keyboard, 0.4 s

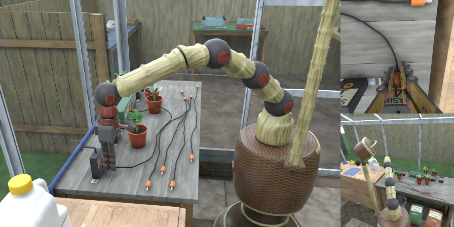R -220 641 854, -6 100 0, -9 0 -100, 13. Base. Camera 691, 0 45 89, 100 0 0

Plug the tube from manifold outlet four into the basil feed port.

> a14 r4 w4 x13 B 0 0 0.1
